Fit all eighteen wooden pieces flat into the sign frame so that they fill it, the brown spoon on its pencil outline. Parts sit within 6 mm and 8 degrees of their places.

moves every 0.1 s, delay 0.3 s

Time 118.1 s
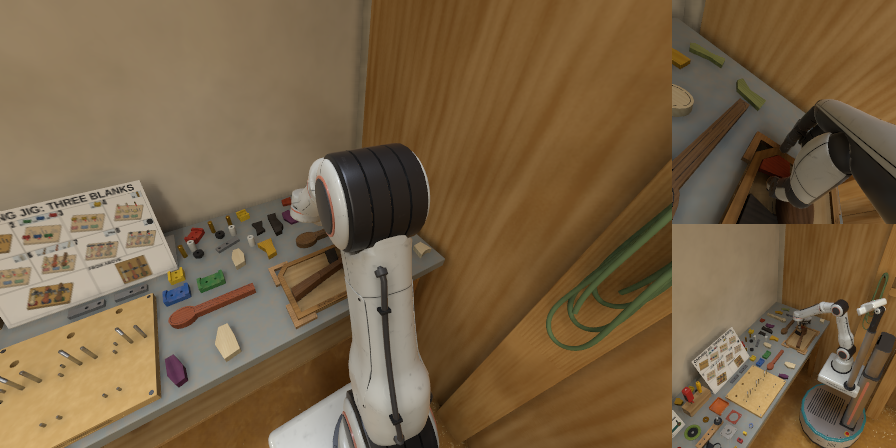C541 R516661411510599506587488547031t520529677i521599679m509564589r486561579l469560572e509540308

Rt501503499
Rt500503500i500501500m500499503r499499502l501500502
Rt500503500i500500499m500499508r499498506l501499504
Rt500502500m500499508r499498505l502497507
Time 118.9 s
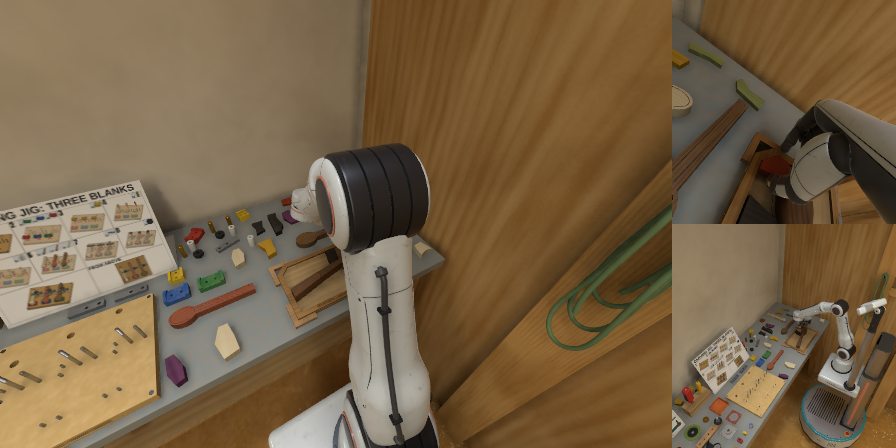C541 R516661410511599506587488547025t521534677i521599678m509563598r486558586l469557578e509540308

R501474506t500502500i500499501m499500503r500501504l500500504
R503478525501497502500t500503499i500499500l500501503
R505485545502495503500t500507499i500494499m500500499r500501499l501501499
R506493558503494504500t500501500i500498500m500501501r500500501l501500500
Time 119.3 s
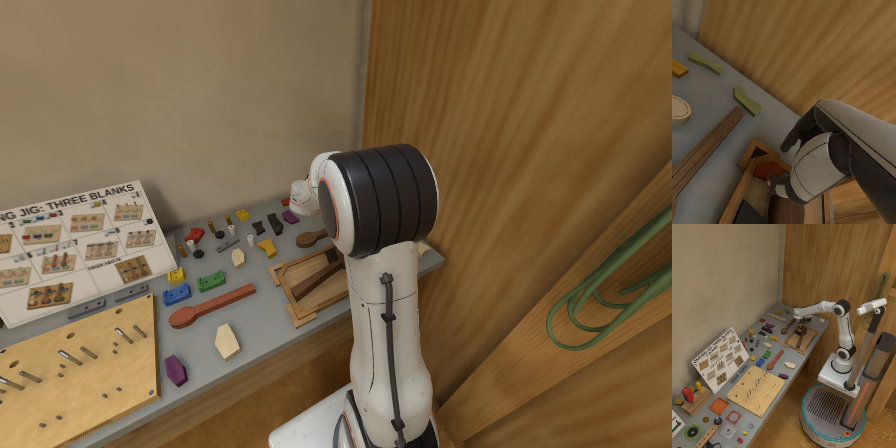C541 R516652412511599506587488547024t521535677i521599678m509562603r486556591l470555583e510538304

R506498561503493505500t500503500i500496500m500501500r500501500l501500500
R506499563504493505500t500497500i499500500m500500502r500500502l500500502
R506499563505493504500t500497500l500500501
R506499563505492505500i500501500
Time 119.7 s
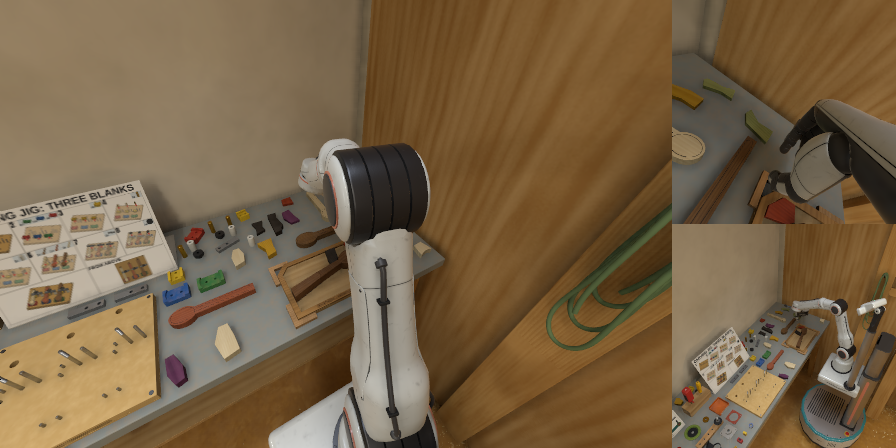C541 R518649434504600509584492554019t521539676i522597678m509562604r486557593l470555584e510543315

R506500563504492505500
R507501562504493505500
R506504562505493505500
R506511559505493505500
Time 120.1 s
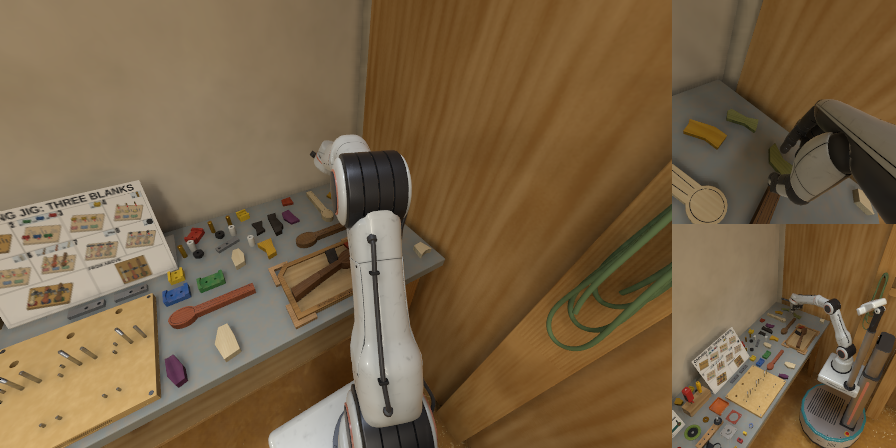C541 R520649462496599512578495563021t521536676i522597678m509561605r486557594l470555585e512554332

R506518552504494504500
R504521535504496503500
R502520517
R500511505
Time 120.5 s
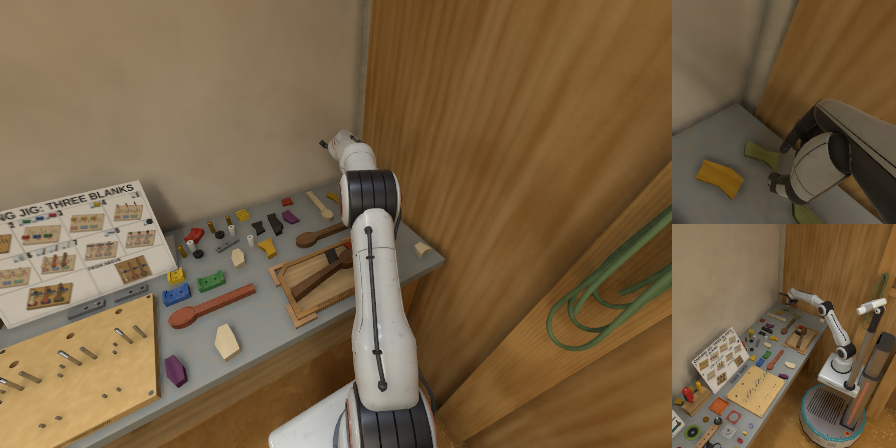C541 R522653487488598514571499570021t521536676i522597678m509561605r486557594l470555585e515573349

hold
hold
R499499499
hold
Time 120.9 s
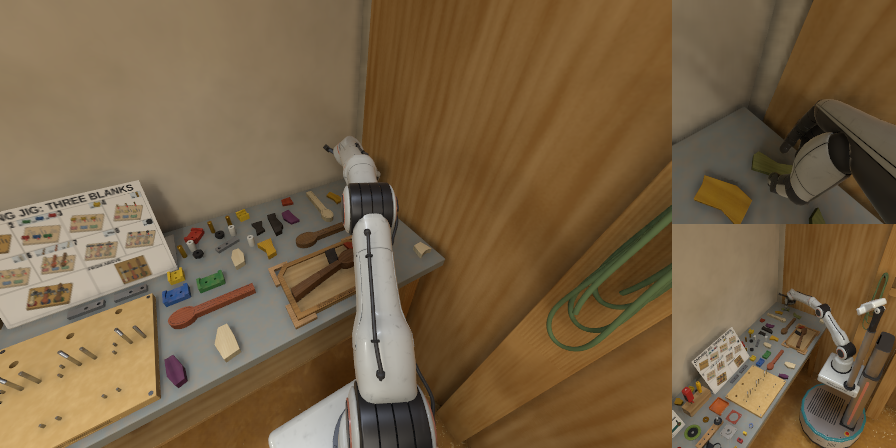C541 R523659492487598516570498571022t521536676i522597678m509561605r486557594l470555585e516579352

hold
R499499499
hold
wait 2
R500502498
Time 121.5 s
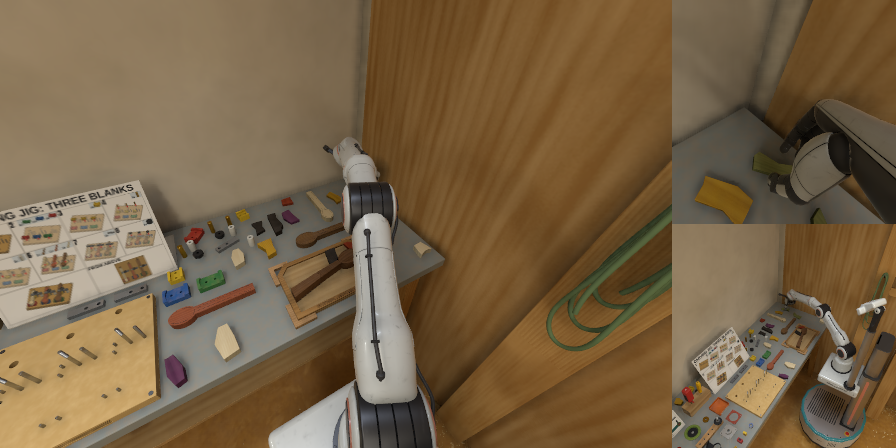C541 R523659492487598517570497571022t521536676i522597678m509561605r486557594l470555585e515578352

R499506498500500501500
R499510498
R500512498
R500510498
R500506499
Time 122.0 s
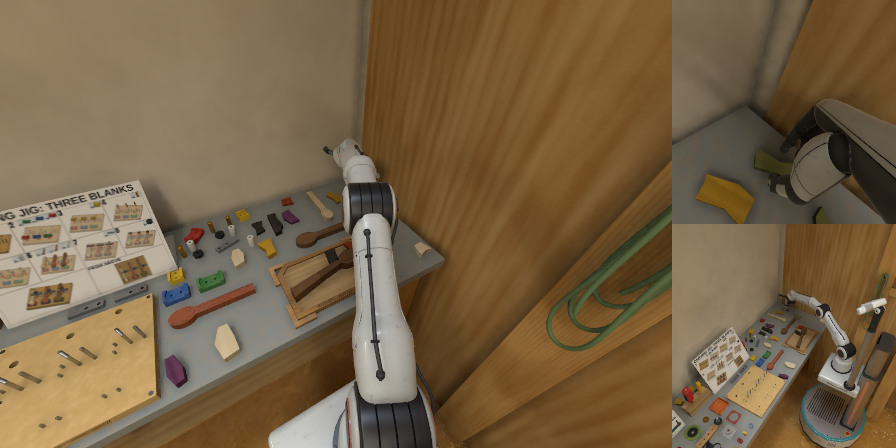C541 R522662492486598517570498571022t521536676i522597678m509561605r486557594l470555585e515579353

R500502499
hold
Rt500502500i499498500
Rt500504500i499496500
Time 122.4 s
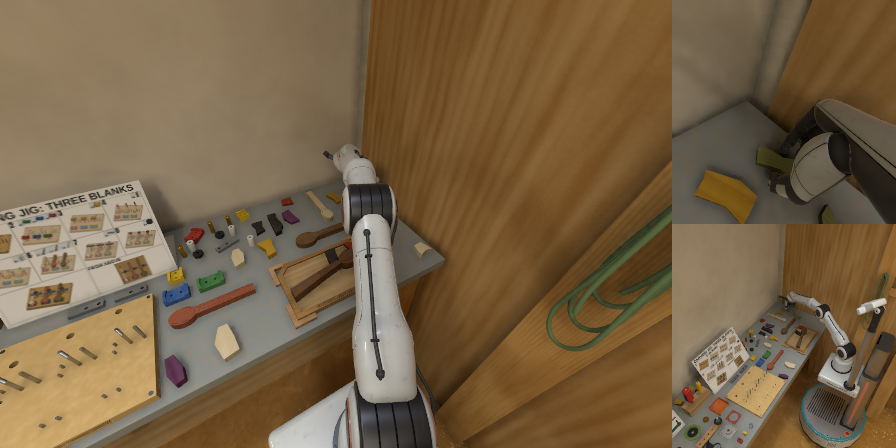C541 R522665492486598517570498571022t521536676i522597678m509561605r486557594l470555585e516580353

Ri500496500
Rt500504500i500495500
Rt500504500i500495500
Rt500504500i500495500
Rt500505500i501495500
Rt499505500i500494500
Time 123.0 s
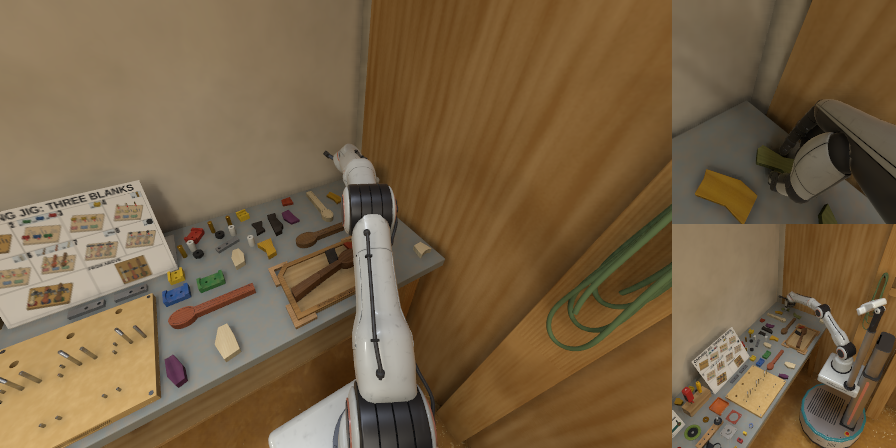C541 R522665492486598516570498571017t522539677i522592678m509561605r486557594l470555585e516580353

Rt499505500i500495500
Rt500502500i500499500
Rt500505499i501496499r500500499l500500499
Rt500508497i501492497m500500496r500500496l500500497
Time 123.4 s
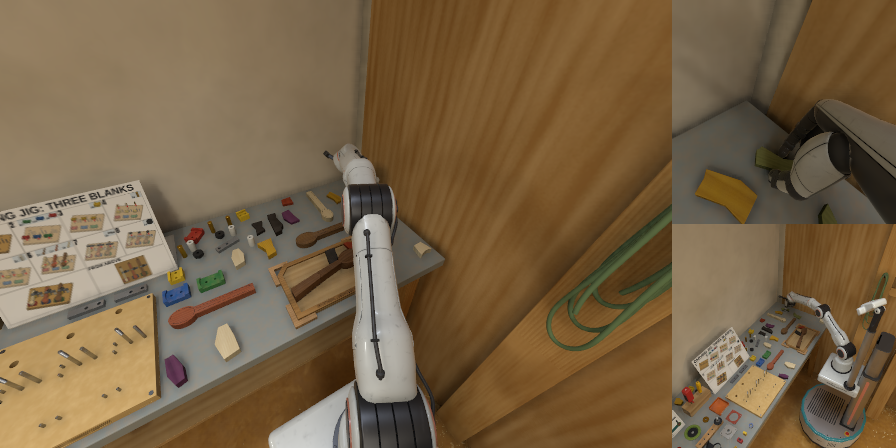C541 R522665492486598516570498571010t522542677i522586679m509561605r486557594l470555585e516580353

Rt500511497i501489497l501500496
Ri501490497m500500495r500500496l501501496
Rt500511497m500500495r500500496l501501496
Rr500500496l501501496
Rm500500496r500501496l501501497
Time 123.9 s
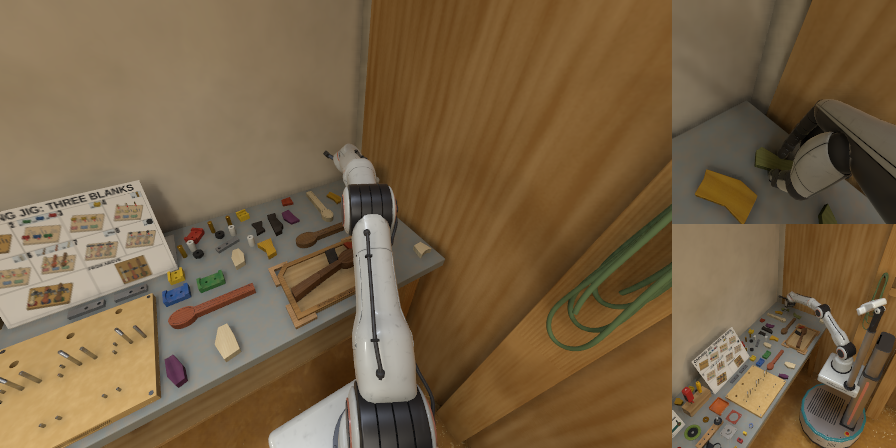C541 R522665492486598516570498571009t522543677i522584678m509562602r486557590l470556581e516580353

R501499499m500500496r500501496l500501497
R501493499
R500485498m500500496r499501496l500501497
R499473491t501508498i501494498m500500496l500501497
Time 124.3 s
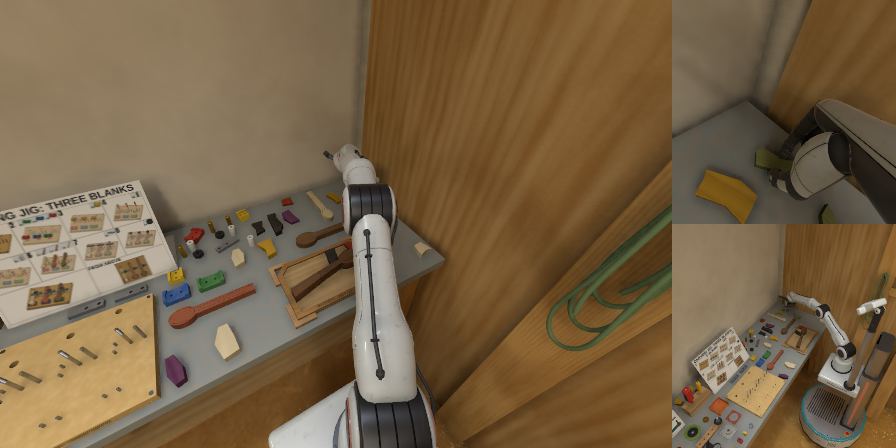C541 R522665492486598517570498571009t522543676i522584678m509562597r486557585l470557577e516580353

R498467482500501500500t501506499i501497499m500501497r499502499l500501499
R496470467500504500500i501496499m500501500l500500501
R494478454499505499500t501507499i501494498r500501501
R493485444499506499500i501492498r500501500
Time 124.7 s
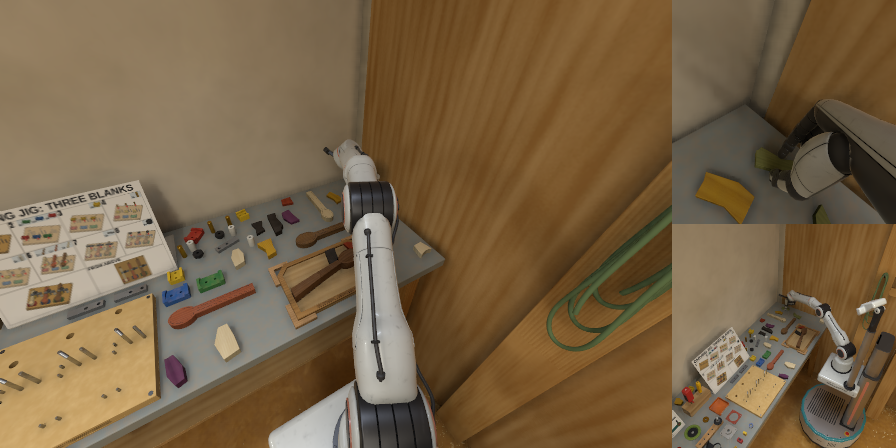C541 R522658489486598517570498571009t521543676i522585678m509562592r486558581l469559573e516573349

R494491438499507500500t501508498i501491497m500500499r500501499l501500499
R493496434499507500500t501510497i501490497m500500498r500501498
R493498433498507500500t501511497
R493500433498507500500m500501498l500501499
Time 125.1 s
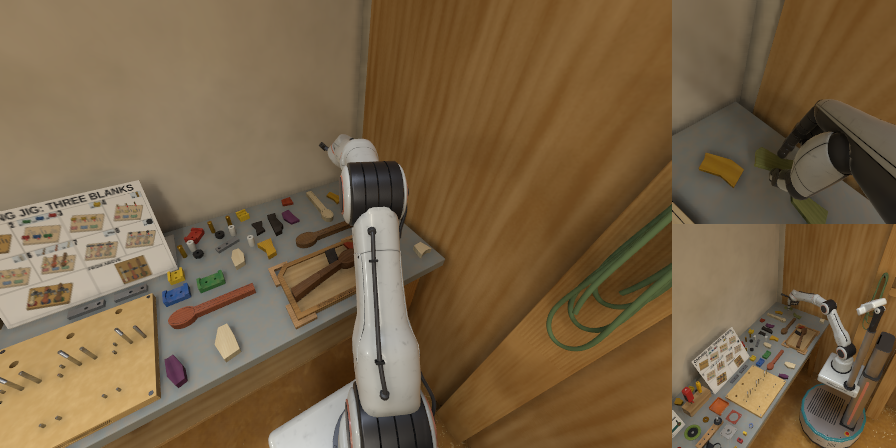C541 R520649469488597519576497565009t522543677i523585678m509563592r486560582l469559574e514553331

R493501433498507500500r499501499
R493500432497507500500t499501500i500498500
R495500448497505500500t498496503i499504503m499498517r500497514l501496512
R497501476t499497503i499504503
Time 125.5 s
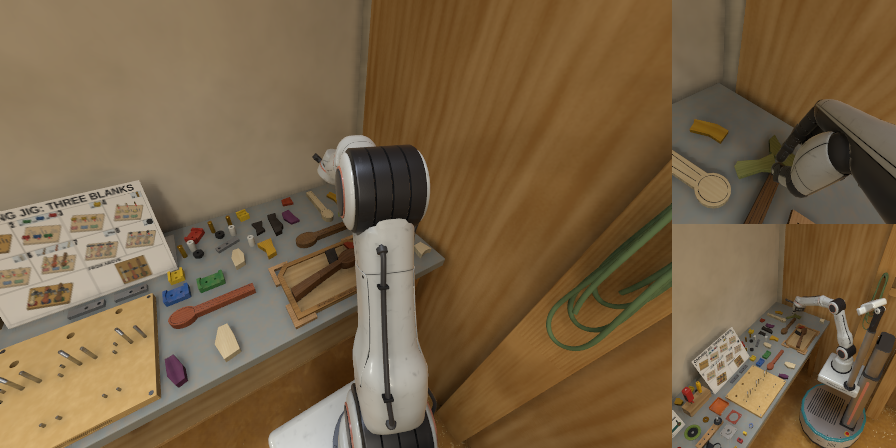C541 R517648441489597521582497557000t523554674i524576675m509564589r486560580l469559573e513541311

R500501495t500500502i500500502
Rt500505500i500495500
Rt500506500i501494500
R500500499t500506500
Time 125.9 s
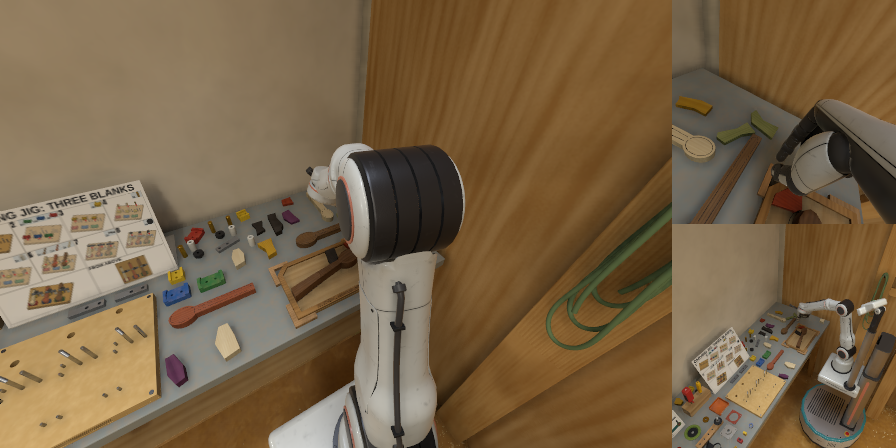C541 R515648424491597521586497552000t521551677i523579678m509562605r486557593l470555584e514537302

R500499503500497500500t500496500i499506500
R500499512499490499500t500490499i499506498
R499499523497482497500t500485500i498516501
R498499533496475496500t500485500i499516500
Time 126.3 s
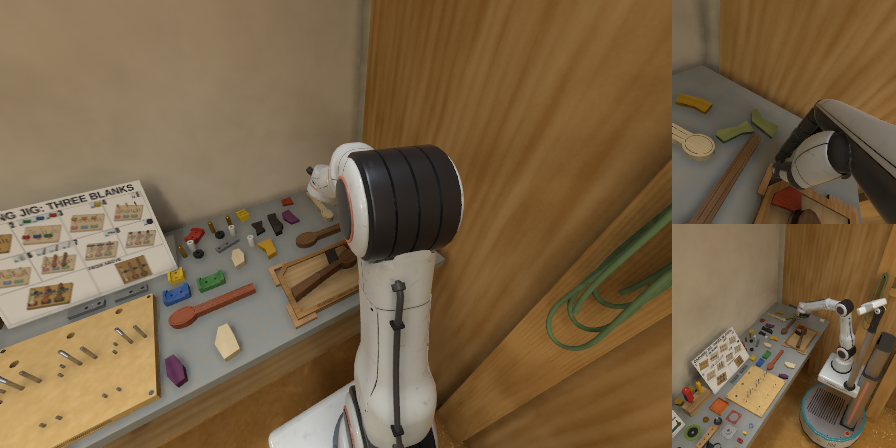C541 R515649424491598519585498552000t521556677i524575679m508562606r486558594l470555585e514537302

R497498538496471495500t500490500i499514500
R497499537496471495500
R497499533498474496500
R498500531500476496500
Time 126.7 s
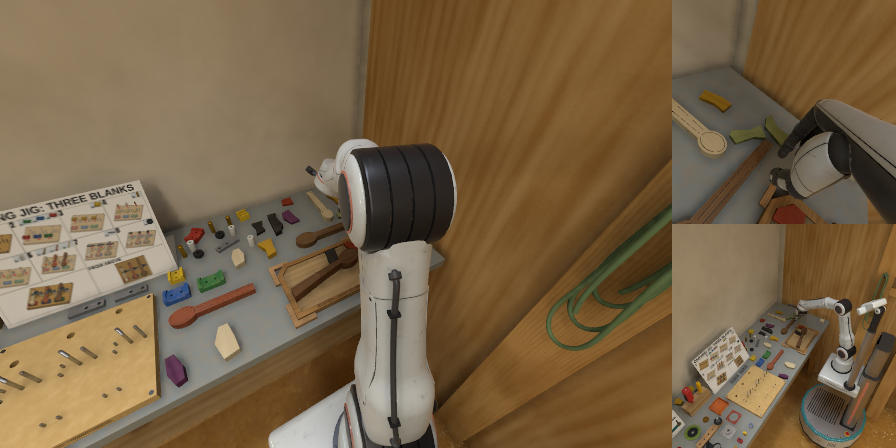C541 R514649435491599511566498575016t521539677i522591678m509562606r486558594l470555585e515540310

R498503529500477496500
R497508527500478496500
R498512523501482497500
R499516515501488498500
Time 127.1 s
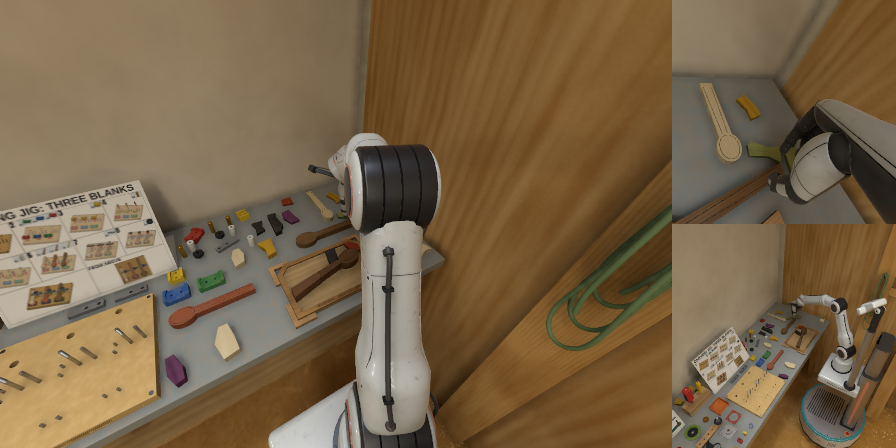C541 R513649449496600503532499595021t521537676i522596678m509562606r486558594l470555585e516546321

R500516507502493500500
R500509502
hold
hold
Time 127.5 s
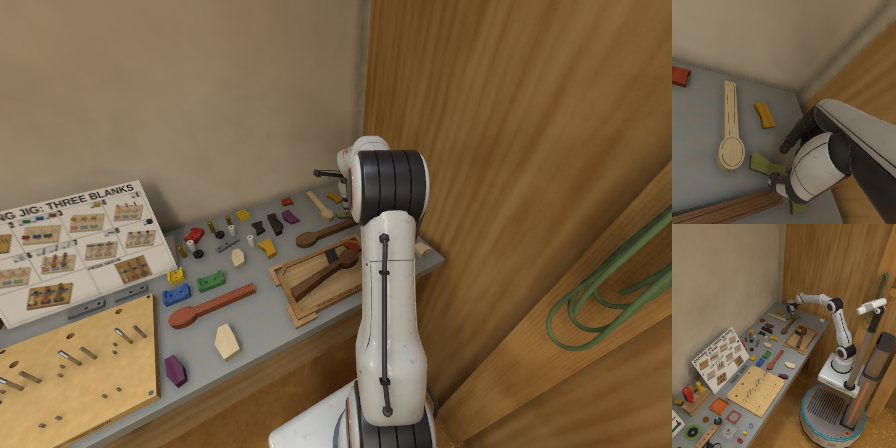C541 R512656458500600501509499600021t521537677i522596678m509562606r486558594l470555585e517551329

R500499499500500500500
hold
hold
R500503498t500501500
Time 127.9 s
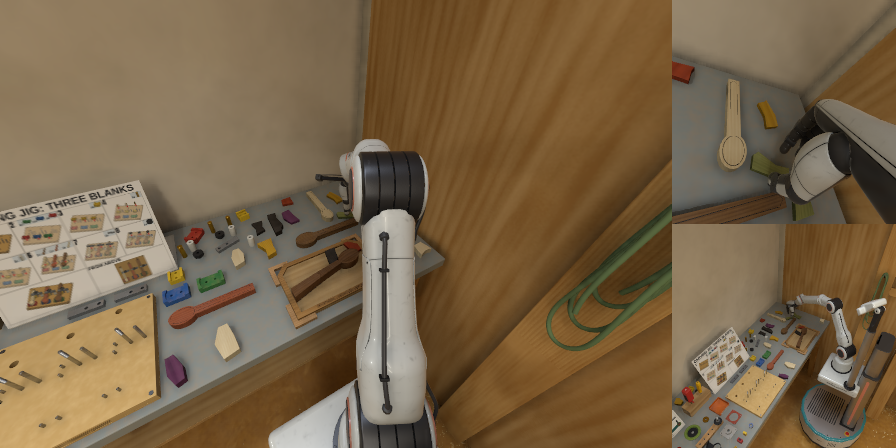C541 R512657458500600503508498600021t521537677i522596678m509562606r486558594l470555585e518551329

R500508498t500505499i500496499m500499498r500500499l501500499
R500514499t500502500i500499500m500499499r500499500l501500500
R500517499t500502500i500499500
R500514499t501505499i501496499m499500497r500500498l500500498
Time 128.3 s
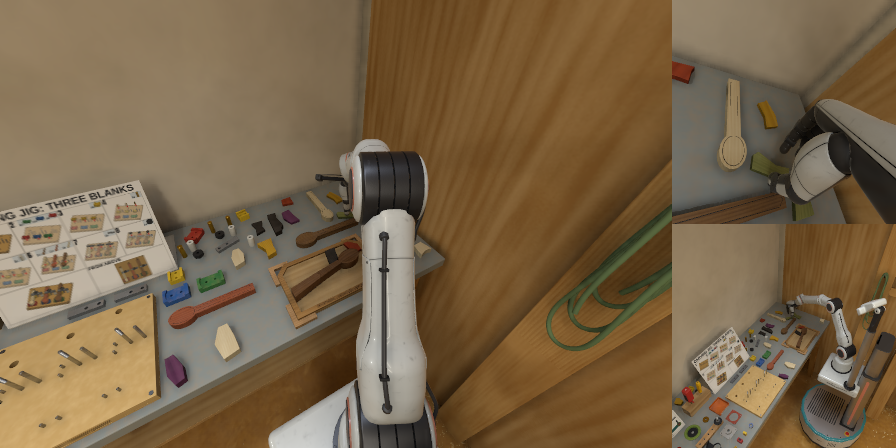C541 R512658458500600502508498600021t521537676i522596678m509562606r486558594l470555585e518552330

R500508499t500499500i500501500m499500500r500501500l500500501
R500503499t500502500i500498500m500500499r500500499l500500499
Rt500505499i500495499m500500496r500500496l501501497
Ri501494499
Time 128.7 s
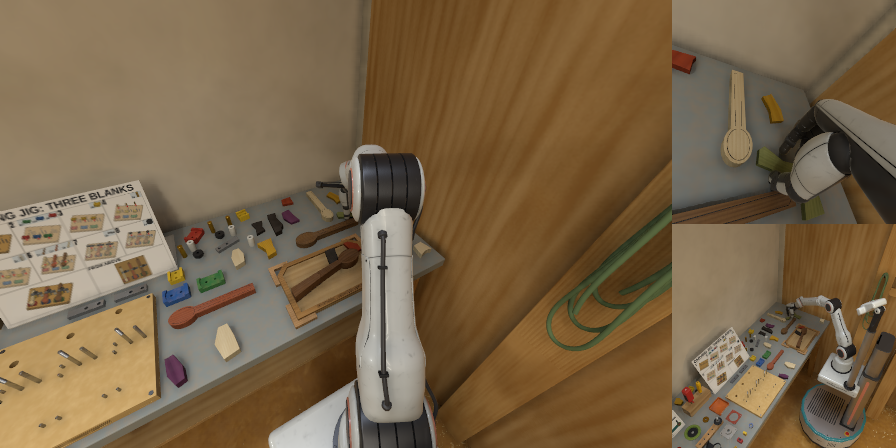C541 R512665458500600502508498600013t522542676i523591677m508562604r486557592l470555583e517553332

Rt500505499i500496499m500500495r500500496l501501496
Rt500506499i500495499m500500496r500500496l501501497
Rm500500496r500501496l500501497
Rt500506499i500495499m500500496r500501496l500501497
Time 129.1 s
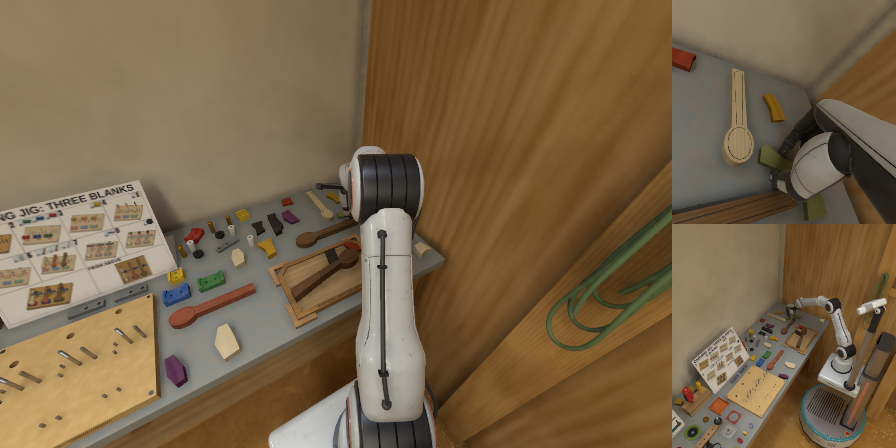C541 R512665458500600502508498600010t522544675i523588677m508562600r486557589l470556581e517553332

Rt501507499i500494499m501500496r500501496l500501497
Rm501500496r500501496l500501497
Rm500501496l500501497
R501495499t501508498i501493498m500501497r499502498
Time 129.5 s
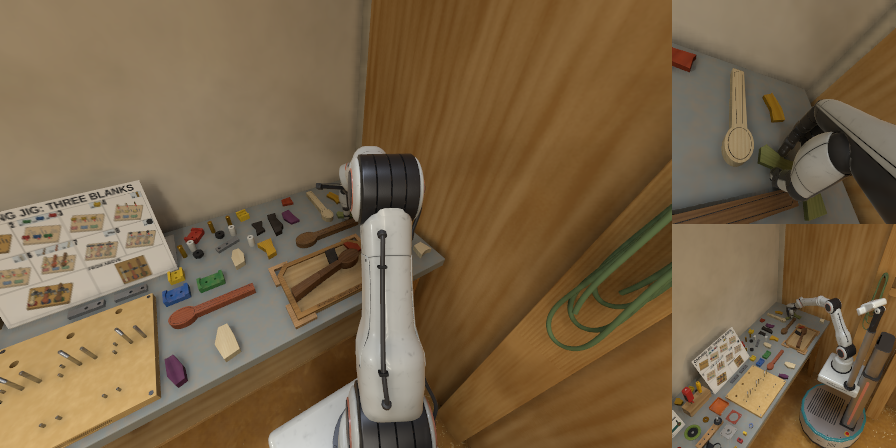C541 R512665458500600502508498600009t522545676i523588677m509562595r486558584l470558576e517553332

R501486499m500502498r499502498
R500476498501501499500
R499470495500502500500
R499470484500506500500
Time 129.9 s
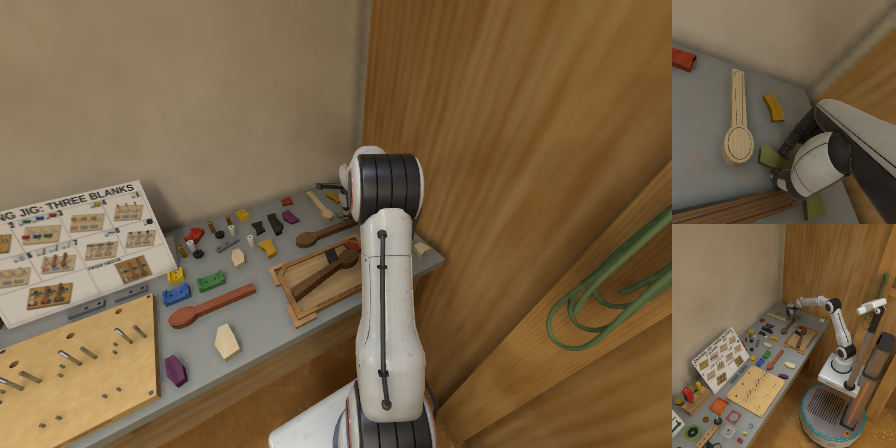C541 R512664458500600502508498600009t522545676i522588677m509563590r486560581l469559573e518553331

R499475467500512500500
R498482454500516500500
R497489448499519499500
R498495444499521499500
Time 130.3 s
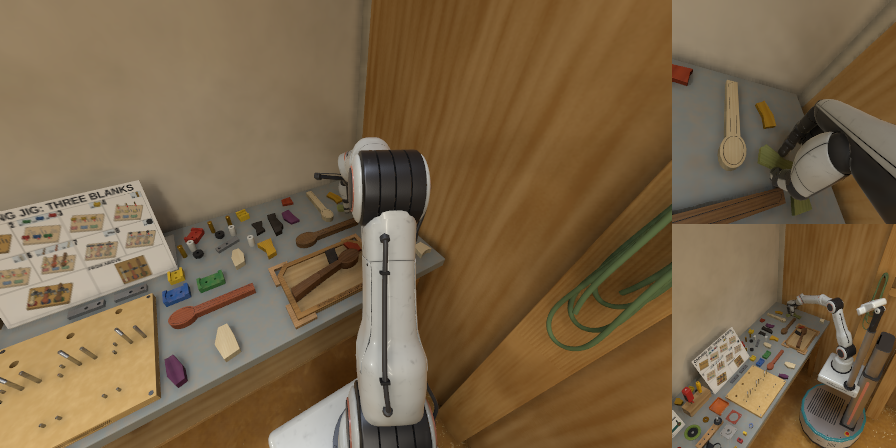C541 R512653453500600503514497599009t522545676i522588677m509564589r486560580l469559573e517546321

R497498438499523499500
R497499433498525500500
R497500432498525500500
R497500431498525499500
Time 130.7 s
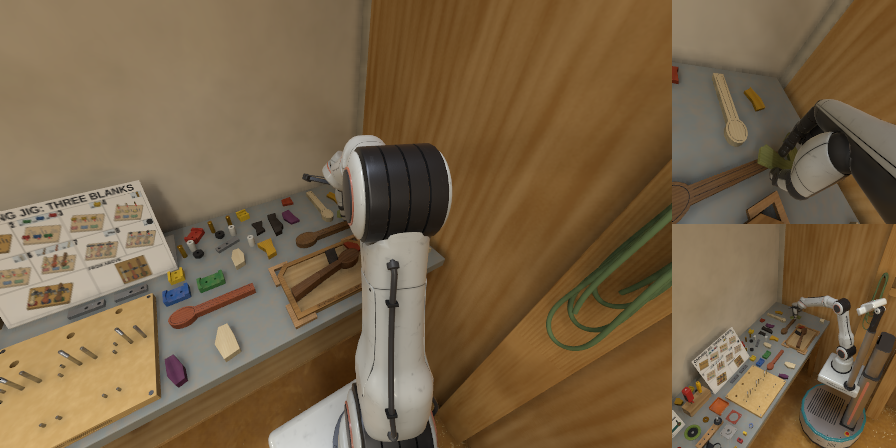C541 R511648431500600504542496591009t522545676i522588677m509564589r486560580l469559573e515537303

R497500432497525499500
R498502434497525500500
R498505436497524500500
R498508446497520500500
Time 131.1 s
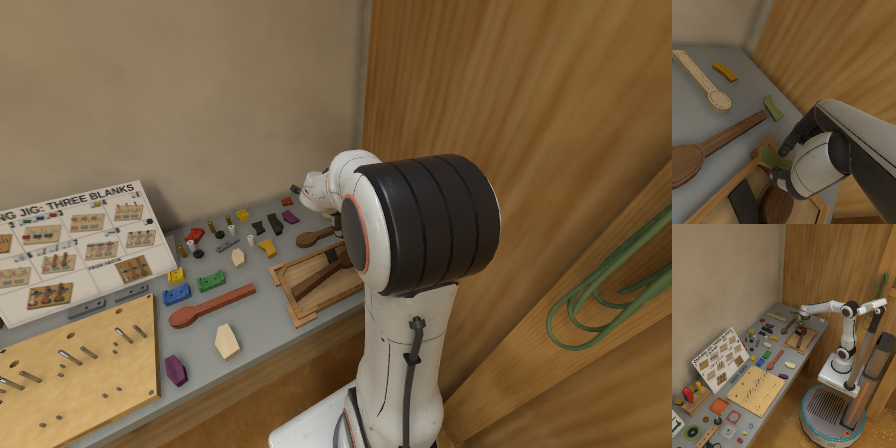C541 R509648402501600505573496569009t522545676i522588677m509564589r486560580l469559573e516534286

R498512465497513500500
R499516483497506500500
R500520493497502500500
R501518498
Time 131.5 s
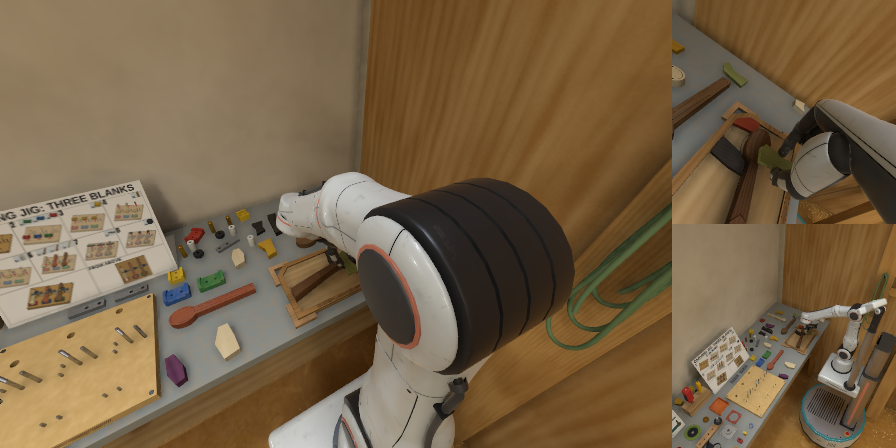C541 R508650378502600505591496542009t522545676i522588677m509564589r486560580l469559573e518533278

R501514499
R500508500
hold
hold
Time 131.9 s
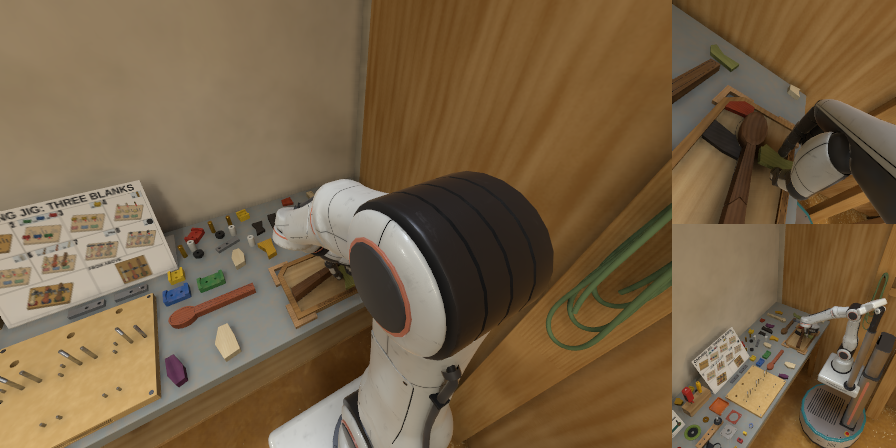C541 R508658375502600502592497539009t522545676i522588677m509564589r486560580l469559573e516533282

R501499499t500508498i501492498r500501499
hold
hold
hold
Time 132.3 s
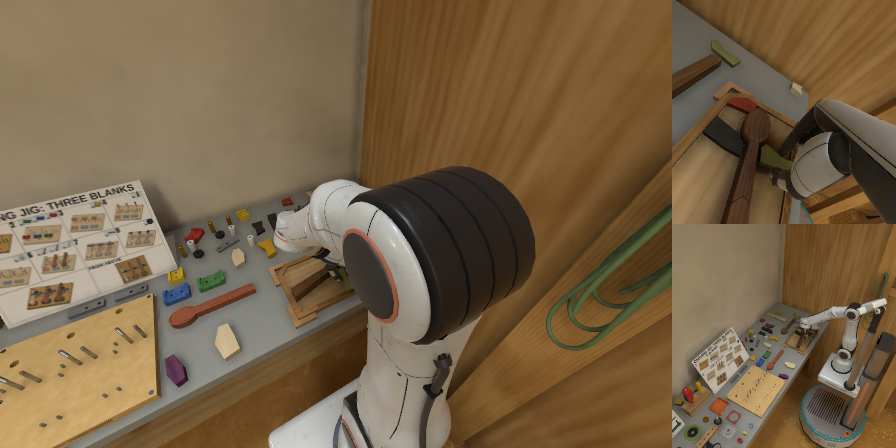C541 R508659375502600502592497539009t522545676i522588677m509564589r486560580l469559573e516533283

R501500500
hold
R501500500
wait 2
R499500502
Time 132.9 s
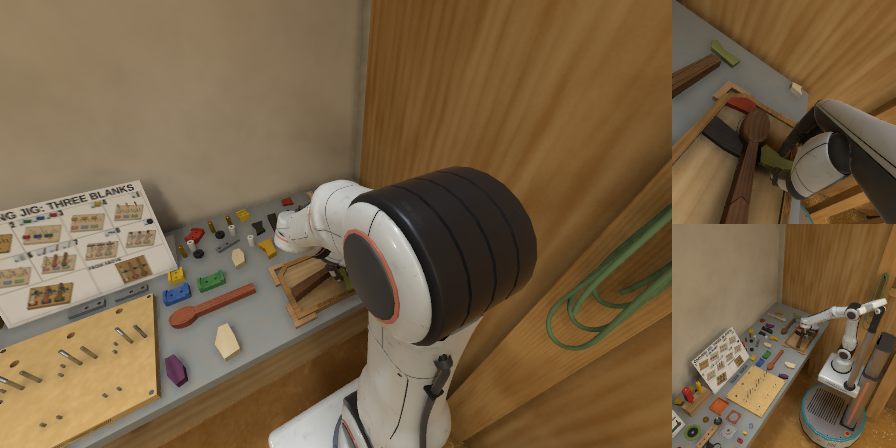C541 R509659375502600502592497539009t521545676i522588677m509564589r486561579l469559573e516533283

R497501505
R496501506499500500500
R497500505
R498500504500500501500
hold
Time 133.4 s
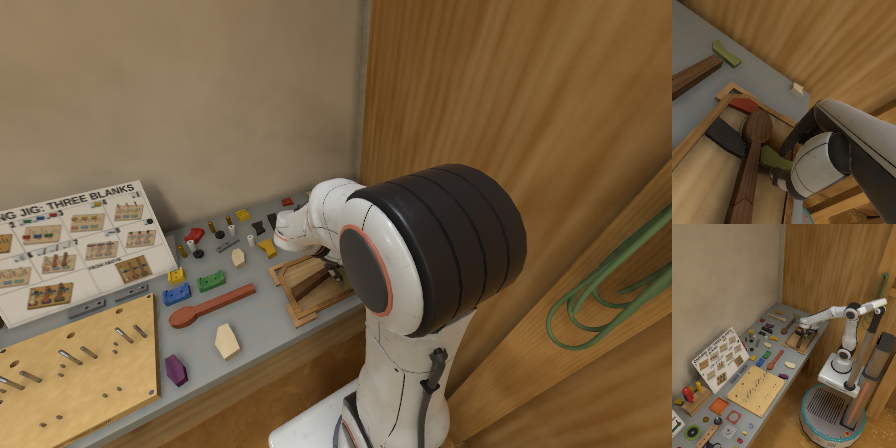C541 R507660376502600501592498539009t521545676i522588677m509564589r486561579l469559573e515534285

R499503500
R500506500
R501506500
R502503499t500506499i500494499
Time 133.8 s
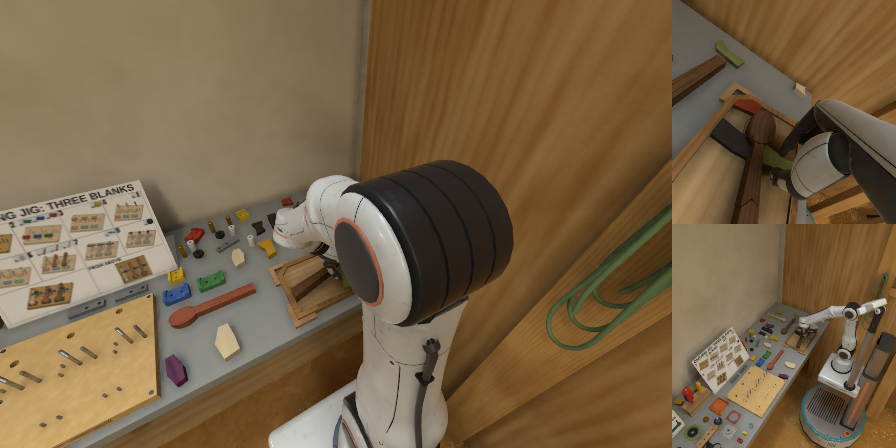C541 R507661378501600501592498539009t521545676i522588677m509564589r486561579l469559573e514534286

Rt500502500i500498500
Rt500499500i500501500
Ri500501500
Rt500498500i500502500
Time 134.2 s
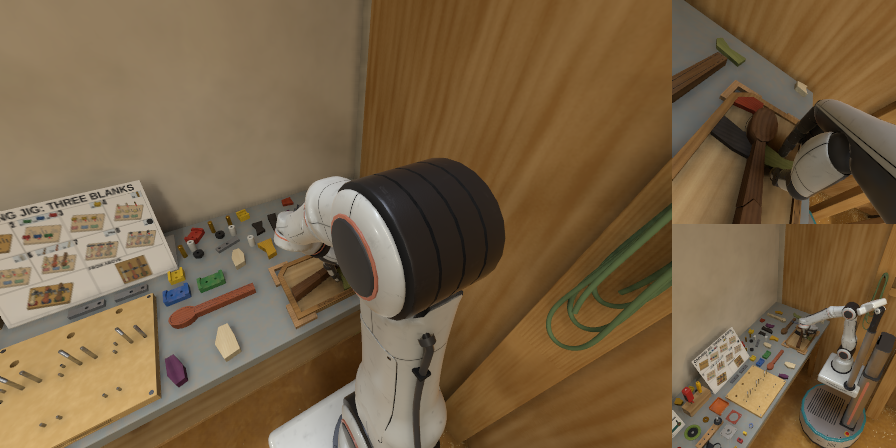C541 R507662378501600501592498539010t521545676i522588678m509564589r486561579l469559573e514534287

hold
Rt500499500
Ri500499500
Rt500499500
hold
Rt500499500
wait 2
R501492500r501500500l499500500
R501484500
R500475501t501498500i500501500m500500503r500498503l500499502
